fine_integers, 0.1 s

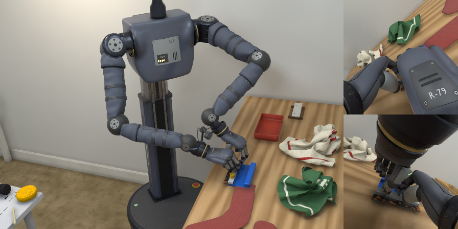R 544 98 34, 22 49 -84, 71 51 49, 0, tips 15 49 121, 24 50 125, 5 49 122, -10 43 55, -22 42 50. L 510 125 37, 5 4 -100, -69 -72 -7, 10, tips 15 -33 123, 24 -59 125, 6 -56 124, -10 -40 62, -21 -39 56. Camera 1695 -594 1025, -82 31 -48, 39 92 -7
54415,9798,3362,-12778,-27230,-8828,0,1527,4885,12113,2421,5014,12548,506,4874,12178,-991,4311,5545,-2187,4211,5020,51043,12466,3673,-28599,11482,-427,968,1518,-3308,12323,2360,-5940,12464,621,-5611,12434,-951,-4030,6172,-2058,-3904,5555

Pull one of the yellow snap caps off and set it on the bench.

54253,9421,1364,-12870,-27124,-8349,0,1423,4275,12214,2461,4930,12545,504,4959,12480,-1005,4321,5536,-2179,4190,5055,51435,12360,3711,-28615,11492,-406,0,1712,-4795,11819,2189,-5074,12140,548,-4922,12059,-951,-4030,5876,-2033,-3900,5438
